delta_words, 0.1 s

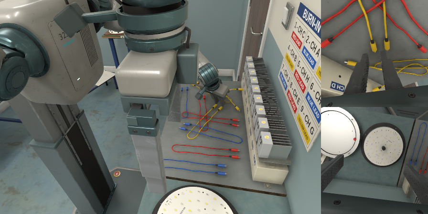R -13 247 215, 0 100 0, 21 0 98, 128. L 242 665 838, 34 87 35, -71 0 70, 25. Base. Camera 720, -6 62 78, 100 9 0

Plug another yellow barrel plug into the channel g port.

R right 0 L right 1 down 8 tipnear 1 ccw 1 tipleft 1 B500500500
